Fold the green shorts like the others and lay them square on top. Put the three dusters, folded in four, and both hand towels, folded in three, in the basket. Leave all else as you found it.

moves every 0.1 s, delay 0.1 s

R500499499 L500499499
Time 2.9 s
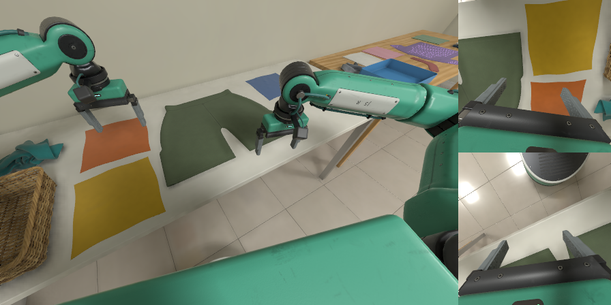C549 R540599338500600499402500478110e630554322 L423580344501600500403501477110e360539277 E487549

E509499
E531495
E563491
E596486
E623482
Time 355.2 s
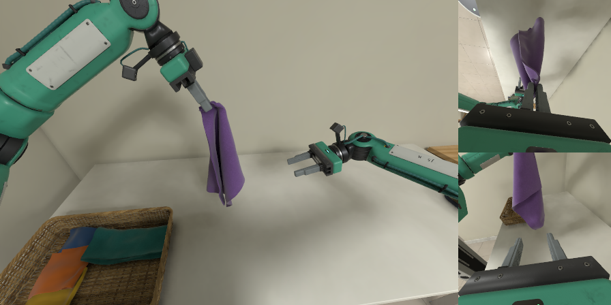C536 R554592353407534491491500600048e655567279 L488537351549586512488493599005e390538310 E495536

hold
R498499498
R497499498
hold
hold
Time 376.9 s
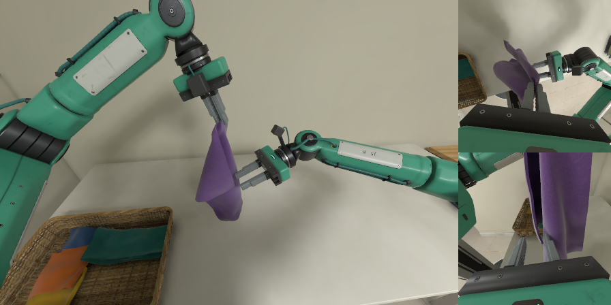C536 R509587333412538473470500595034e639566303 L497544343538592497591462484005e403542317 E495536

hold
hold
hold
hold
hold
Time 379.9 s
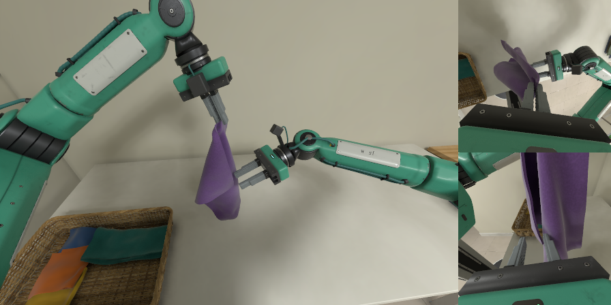C536 R508587334412538473470500596034e638566304 L497544343538592497591462484005e403542317 E495536

hold
hold
hold
R494500498
R488500497
R486501496
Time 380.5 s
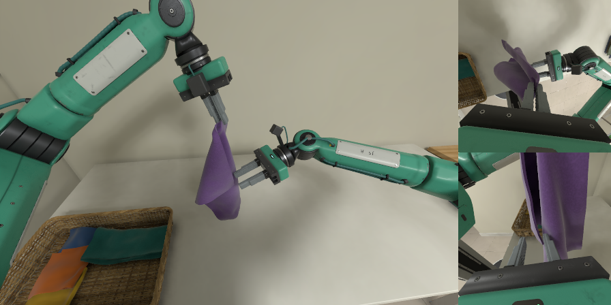C536 R507587334412538473470500596034e638566304 L497544343538592497591462484005e403542317 E495536

R487502496
R487504495
R489505495
R493503497
hold
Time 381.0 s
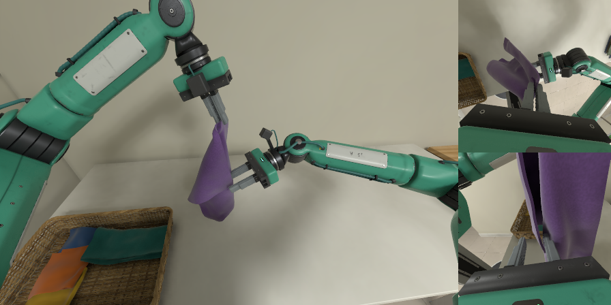C536 R501589332412538473470500595034e634567308 L497544343538592497591462484005e403542317 E495536

hold
hold
hold
hold
hold
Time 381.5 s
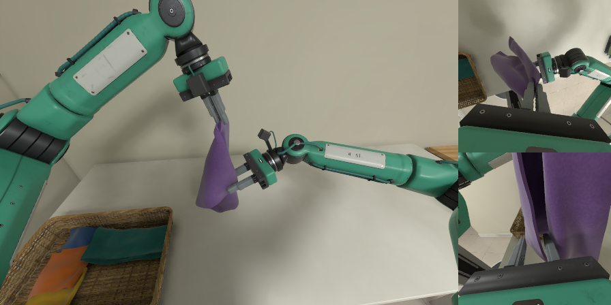C536 R500589332412538473470500596034e634567309 L497544343538592497591462484005e403542317 E495536

hold
hold
hold
hold
hold
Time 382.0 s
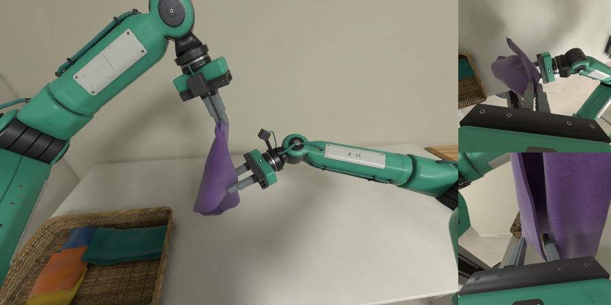C536 R500589332412538473470500596034e634567309 L497544343538592497591462484005e403542317 E495536

hold
hold
hold
hold
hold
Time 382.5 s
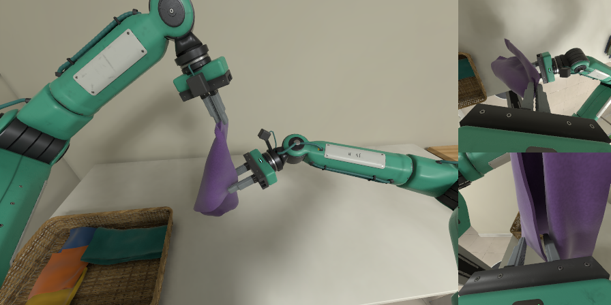C536 R500589332412538473470500596034e634567309 L497544343538592497591462484005e403542317 E495536

hold
hold
hold
hold
hold
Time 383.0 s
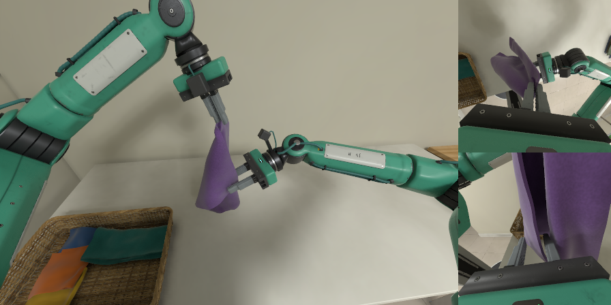C536 R500589332412538473470500596034e634567309 L497544343538592497591462484005e403542317 E495536

hold
hold
hold
hold
hold
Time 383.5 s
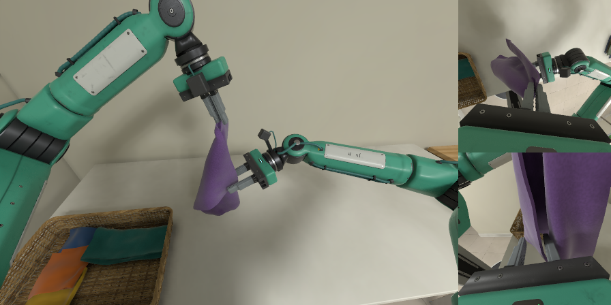C536 R500589332412538473470500596034e634567309 L497544343538592497591462484005e403542317 E495536

hold
hold
hold
hold
hold
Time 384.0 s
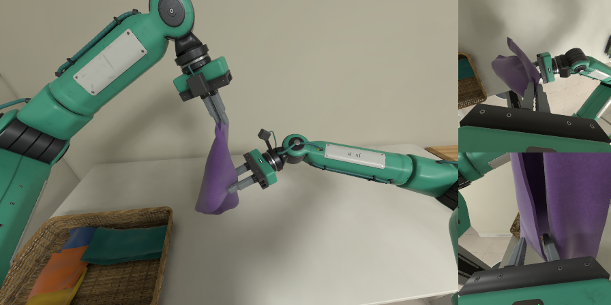C536 R500589332412538473470500596034e634567309 L497544343538592497591462484005e403542317 E495536

hold
hold
hold
hold
hold
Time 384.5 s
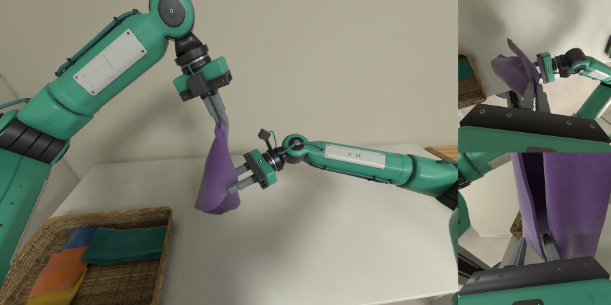C536 R500589332412538473470500595034e634567309 L497544343538592497591462484005e403542317 E495536

hold
hold
hold
hold
hold
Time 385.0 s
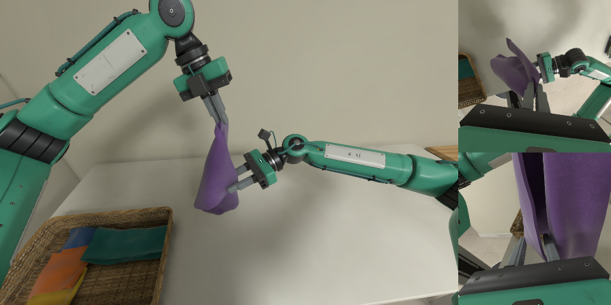C536 R500589332412538473470500596034e634567309 L497544343538592497591462484005e403542317 E495536

hold
hold
hold
hold
hold
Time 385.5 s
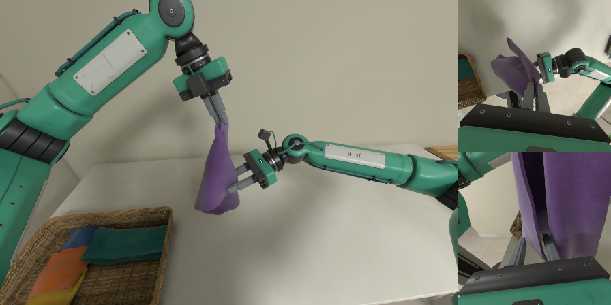C536 R500589332412538473470500596034e634567309 L497544343538592497591462484005e403542317 E495536

hold
hold
hold
hold
hold
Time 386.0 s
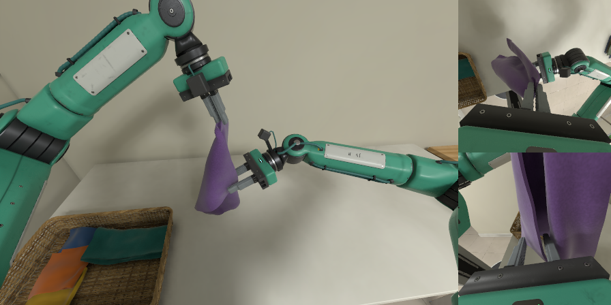C536 R500589332412538473470500595034e634567309 L497544343538592497591462484005e403542317 E495536

hold
hold
hold
R501499498500500500481
R502499497500500500466
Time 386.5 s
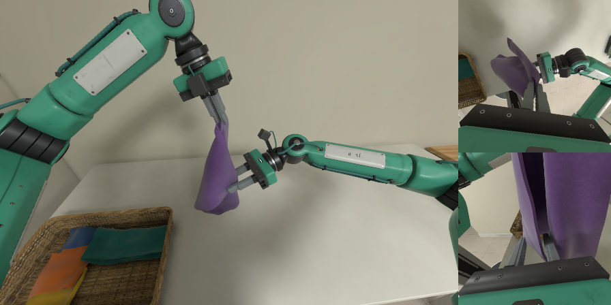C536 R500589332412538473470500596034e634567309 L497544343538592497591462484005e403542317 E495536

hold
hold
R499499499
hold
hold
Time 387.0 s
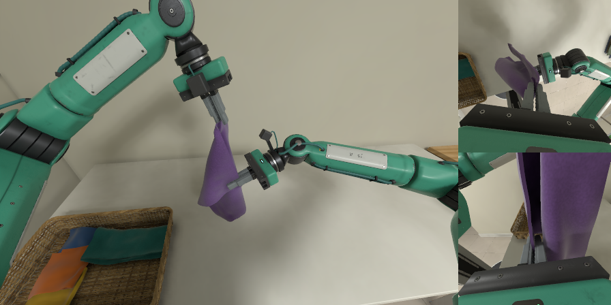C536 R501589331412538473470500596003e634567308 L497544343538592497591462484005e403542317 E495536

hold
hold
hold
hold
hold
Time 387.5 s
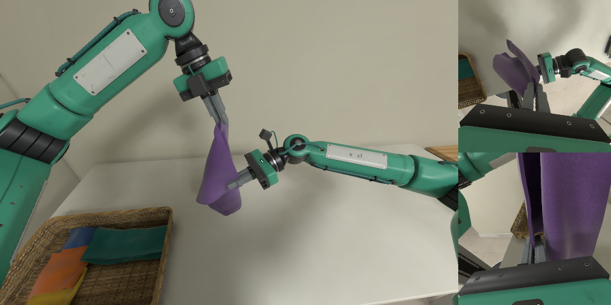C536 R501589331412538473470500596003e634567308 L497544343538592497591462484005e403542317 E495536

hold
hold
hold
hold
hold
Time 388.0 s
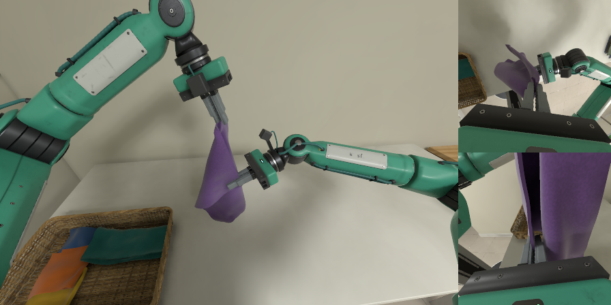C536 R501589331412538473470500596003e634567308 L497544343538592497591462484005e403542317 E495536

hold
hold
hold
hold
hold
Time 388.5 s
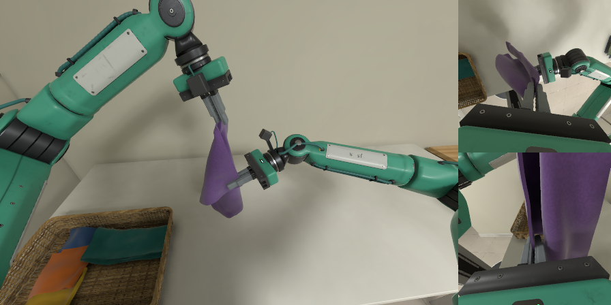C536 R501589331412538473470500596003e634567308 L497544343538592497591462484005e403542317 E495536

hold
hold
hold
hold
hold
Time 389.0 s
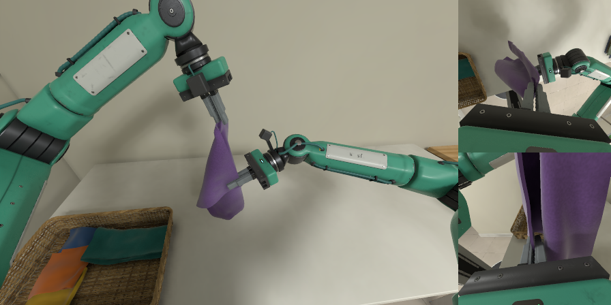C536 R501589331412538473470500596003e634567308 L497544343538592497591462484005e403542317 E495536

hold
hold
hold
hold
hold
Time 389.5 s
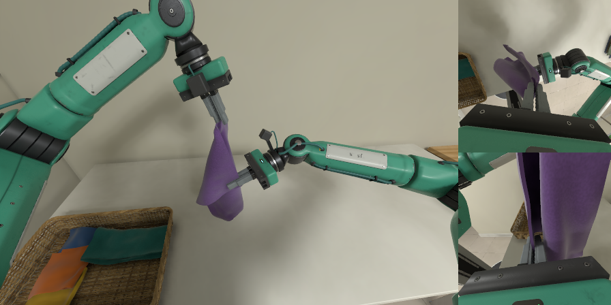C536 R501589331412538473470500596003e634567308 L497544343538592497591462484005e403542317 E495536

hold
hold
hold
hold
hold
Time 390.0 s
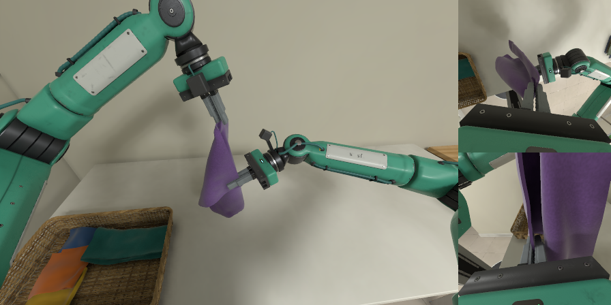C536 R501589331412538473470500596003e634567308 L497544343538592497591462484005e403542317 E495536

hold
hold
hold
hold
hold
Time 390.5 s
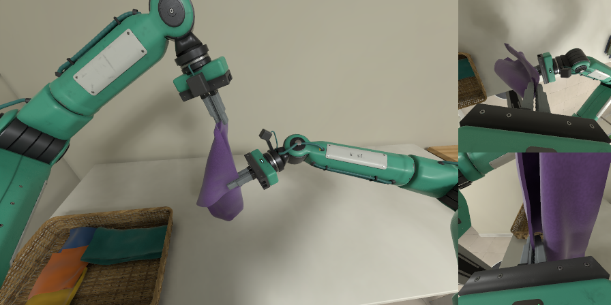C536 R501589331412538473470500596003e634567308 L497544343538592497591462484005e403542317 E495536

hold
hold
hold
hold
hold
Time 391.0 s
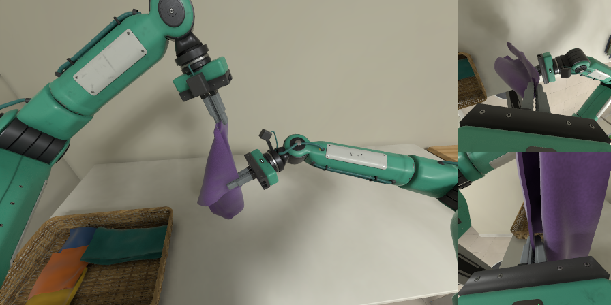C536 R501589331412538473470500596003e634567308 L497544343538592497591462484005e403542317 E495536

hold
hold
hold
hold
hold
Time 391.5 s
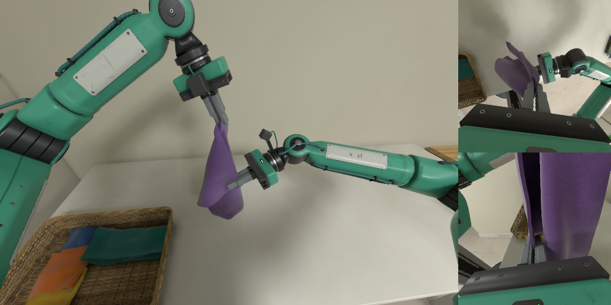C536 R501589331412538473470500596003e634567308 L497544343538592497591462484005e403542317 E495536

hold
hold
hold
hold
hold
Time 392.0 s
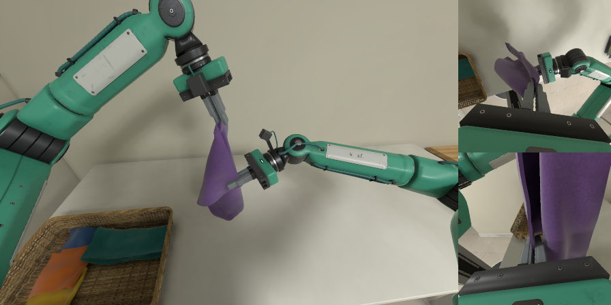C536 R501589331412538473470500596003e634567308 L497544343538592497591462484005e403542317 E495536

hold
hold
hold
hold
R500499500 L499499499500499500500
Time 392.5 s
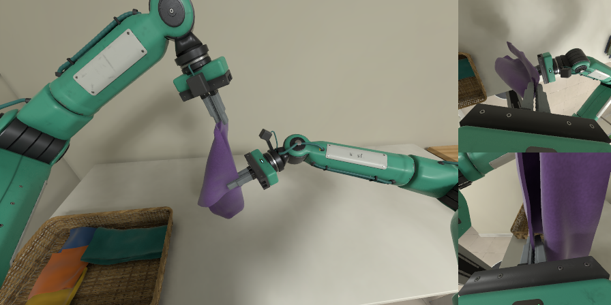C536 R501589331412538473470500596003e634567308 L497544343538592497591462484005e403542317 E495536

R504497504501501498500 L496499502500496500500
R508495508502502496500 L494499506500492500500
R512494513503503494500 L491500509499488500500
R515493517504504492500 L489501512498484500500
R515492519504504492500 L489501513498483500500
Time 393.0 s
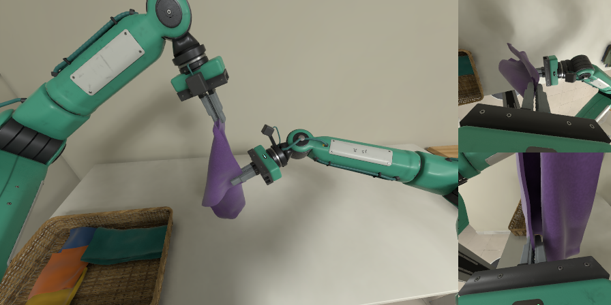C536 R504588335413543476473499596003e635563307 L495544346538592500592462495005e401542317 E495536

R514492518504504492500e502481498 L490501513499483499500
R514492518505504491500 L490502514499482499500
R514491518505504491500 L490503513499482500500
R513492519505504492500 L491503513499483500500
R512492519505504492500 L492503514498483499500
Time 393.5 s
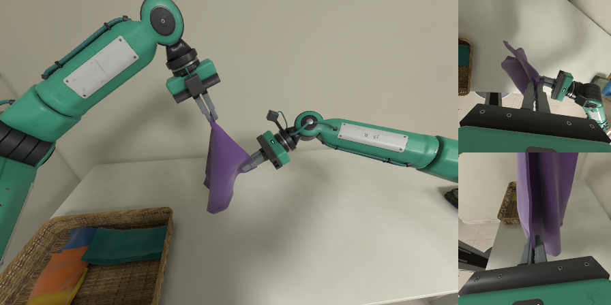C536 R513584346420558486479495598003e637554306 L490546354537592510588462527005e397542315 E495536

R512492519504504491500 L492503514498483499500e496497497
R511491519504504491500 L492503514499483500500
R509491519505504491500 L493503513499482500500
R509491519505504491500 L494504513499482499500
R509491519505504491500e492482504 L494505514499483499500
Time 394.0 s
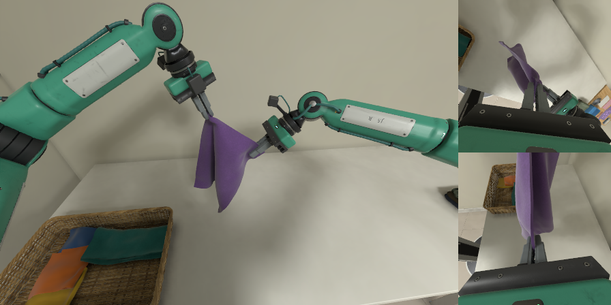C536 R520580357430571497485490598003e635546306 L486548362533593518575462555005e396540313 E495536

R509491519505504491500 L494505514499483499500
R508491519506504491500 L494506514499483499500
R508491519506504491500 L494506514499483499500
R507490519505504490500 L495507514499483499500
R508490520505504490500 L495508514499483499500
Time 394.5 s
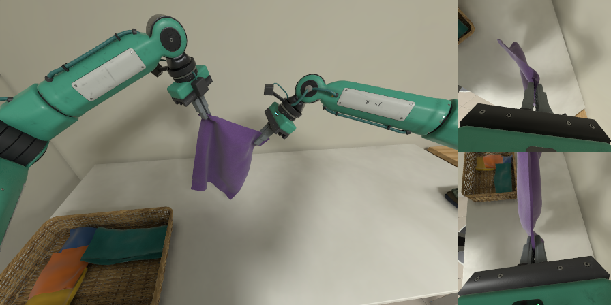C536 R525576369443582508489483598003e631538308 L483552371528593526552463577005e396540314 E495536

R507491520505504490500 L494509515499483499500
R506490520506504490500 L495509515499483499500e505498502
R505490519506504490500 L495509514499483499500
R506490519506504490500 L495509514500483498500
R505490520506504490500 L496511515500483498500
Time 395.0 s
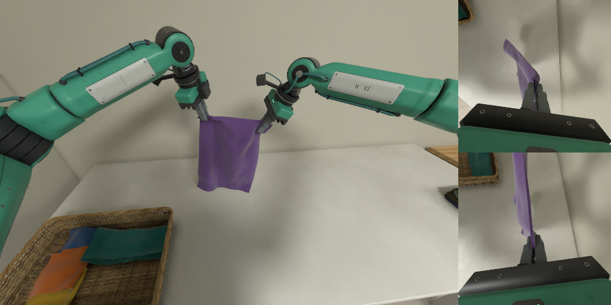C536 R529571380461590520492475597003e623530311 L481557379520593531525465590005e398540314 E495536

R504490520505504490500 L497511515499483499500
R504491519505504491500 L497511514499484499500
R504491516505503492500e483487505 L497510512500486499500
R502493511504502493500 L498507508500489499500
R501494508503502495500 L498504505500492499500
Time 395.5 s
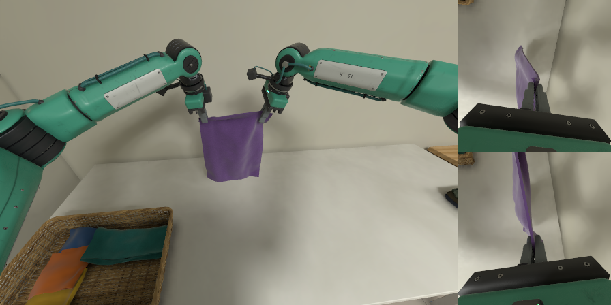C536 R532566391478593530493468595003e615523314 L479564388512593535496466594005e402541316 E495536

hold
R500498500 L499500500500498500500
R500498499501500500500
hold
hold
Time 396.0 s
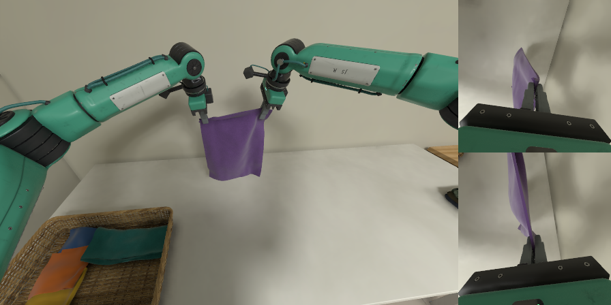C536 R532565394483593533493466594003e612521315 L479565390510593535488466593005e403542317 E495536

hold
hold
hold
hold
hold
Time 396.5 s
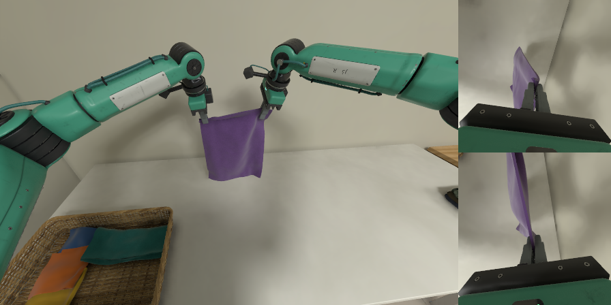C536 R532565394483593533493466594003e612521315 L479565390510593535488466593005e403542317 E495536

hold
hold
hold
hold
hold
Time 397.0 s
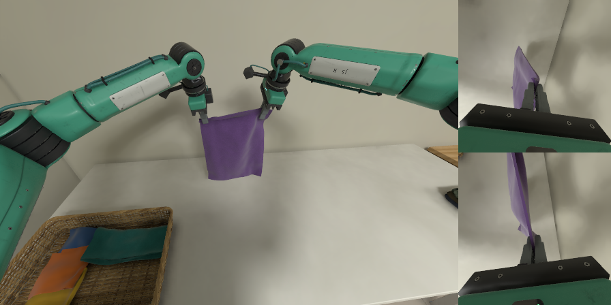C536 R532565394483593533493466594003e612521315 L479565390510593535488466593005e403542317 E495536

hold
hold
hold
hold
hold
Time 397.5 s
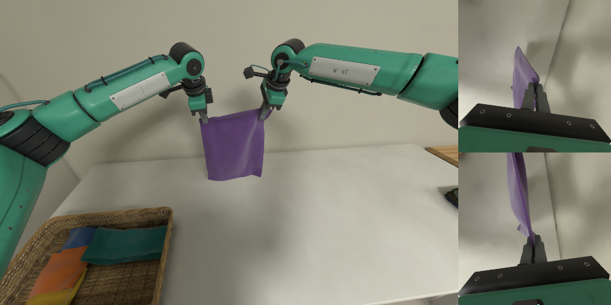C536 R532565394483593533493466594003e612521315 L479565390510593535488466593005e403542317 E495536

hold
hold
hold
R500509500 L499507500501500501500
R500520502501500500500 L498516502
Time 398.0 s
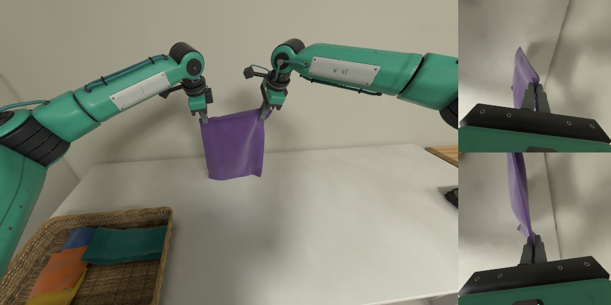C536 R532565394483593533493466594003e612521315 L479565390510593535488466593005e403542317 E495536

R500529503502500500500 L498523503501499501500
R500531502 L498525502502499501500
R500529500502500501500 L499524499e496511500
R501523497503500501500 L499520496502500500500
R502519488503500500500 L500517488503499500500
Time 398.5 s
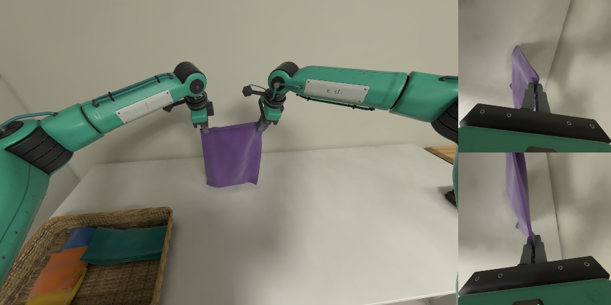C536 R532580395483592535493464593003e614527317 L479577391508592537489464592005e401547317 E495536

R502515479503500500500 L501514479503499500500
R502512471503501500500e515501490 L501512470503500500500
R503511465503501501500e516499488 L502512463502500500500
R504511462 L502512461502499500500
R504512462501500500500 L503511462
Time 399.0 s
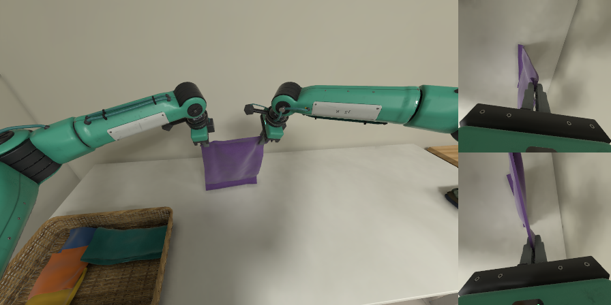C536 R533589384483590540494458591003e621528312 L480585379508590542489459590005e395552315 E495536

R503513466 L503512464500500500500
R503513469 L501513467e493503496
R503513469499500500500 L501514468499500500500
R503512469498500500500 L502513467498500500500
R503513470498500500500e507503495 L502513468498500500500
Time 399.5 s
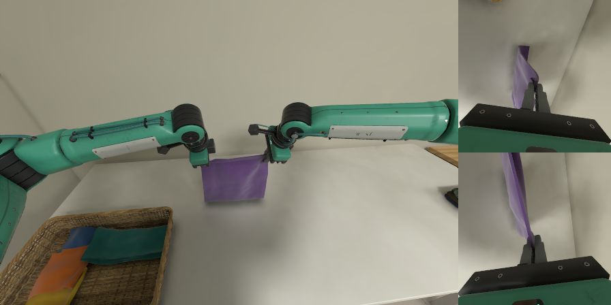C536 R535596366483590540494458591003e629531307 L482592361508590543489458590005e389554312 E495536

R503514471498500500500e506502495 L502514469498500500500
R503514472498499499500 L501515470497500500500
R503516472497499499500 L501516471497500500500
R503518473496500500500 L501518472496499499500
R502520474495500500500 L501520473495499499500
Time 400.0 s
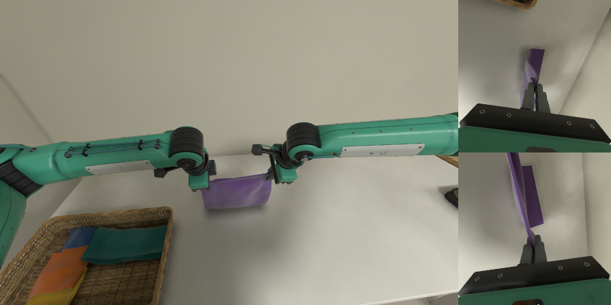C536 R537604351483592536493462592003e633533305 L483601345508592539489462592005e388558312 E495536

R502523474494500499500 L501521474494500500500
R503524475494500499500e501508502 L501522476494501500500
R503525477493499500500e501510502 L501524478493500499500
R502526480492499500500e499511504 L501525480492500499500
R502528482491500499500e496511507 L501527482491501500500
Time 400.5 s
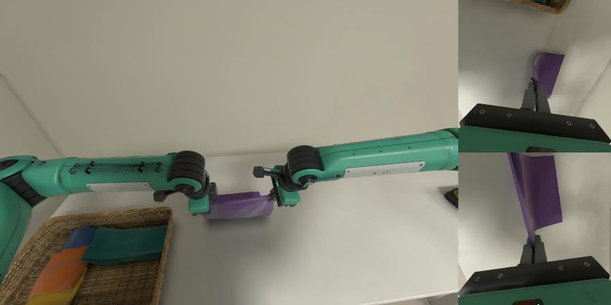C536 R538617338484595527493472596003e634538305 L484613332510595529489472595005e387566311 E495536

R502528484491500499500 L500528485491501500500
R501527486491499499500 L500526488491500499500
R501525488491499499500 L500524489491500499500
R501520492493499499500 L499520492492500499500
R501514495495500500500 L499514495494500500500
